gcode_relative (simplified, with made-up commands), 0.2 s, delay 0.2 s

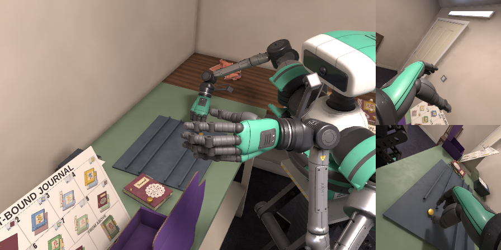R 211 -561 57, 1 0 -100, 55 83 1, 17, tips 15 24 124, 15 69 126, 7 44 74, -10 40 66, -21 39 60. L 500 179 610, 73 -67 -11, -68 -70 -22, 96, tips 15 12 123, 21 -106 124, 4 -106 125, -13 -107 122, -28 -104 102. Base. Camera 708 705 979, -27 -79 -56, -96 28 6

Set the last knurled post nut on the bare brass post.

T1 G91 G1 X0.1 Y0.1 Z-4.0 A0.0 B0.0 C0.0 S17.0
